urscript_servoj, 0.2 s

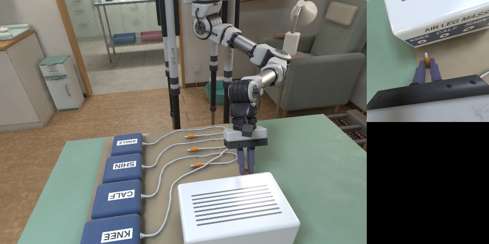R joints -39 74 81 90 124 79 -44, 891 -60 69, 43 -5 -90, -9 -100 1, 14. Torso joints 624. Base. Camera 1332 -296 574, -82 12 -57, 18 98 -6
servoj([-0.6890, 1.2878, 1.4219, 1.5697, 2.1592, 1.3759, -0.7614])
rq_move(224)
set_torso([0.624])
set_base([0.000, 0.000, 0.0000])

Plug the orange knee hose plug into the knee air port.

servoj([-0.6736, 1.2902, 1.4201, 1.5461, 2.1743, 1.3832, -0.8006])
rq_move(255)
